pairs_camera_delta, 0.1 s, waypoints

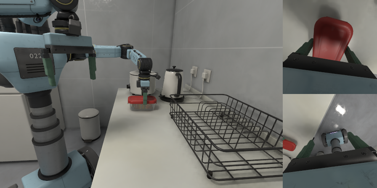R -203 -48 405, -2 95 32, -64 23 -73, 110. L 16 31 803, -1 95 31, 8 31 -95, 97. Camera 345, 2 -95 -31

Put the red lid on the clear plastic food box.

R: position x=+0 y=+0 z=+0 | L: position x=+0 y=+2 z=+1 rotation rx=+0.2 ry=+0.0 rz=+0.1 grip=+11
